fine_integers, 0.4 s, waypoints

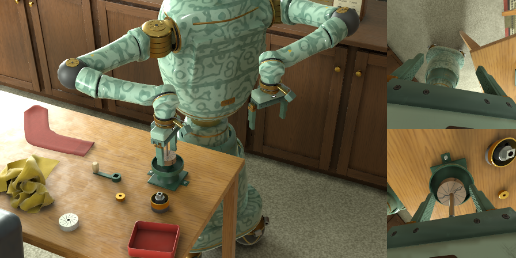R 351 -345 99, 0 0 -100, 57 -82 0, 72. L 397 1 139, -1 0 -100, 0 -100 0, 110. Camera 1687 -980 1268, -71 39 -59, 49 87 -1
35092,-34523,9880,-29976,-9366,-59,7168,39727,89,13902,-31373,-7,131,11000

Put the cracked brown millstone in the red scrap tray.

35082,-34507,9465,-30021,-9390,-185,4368,39717,95,13898,-31372,-6,130,11000
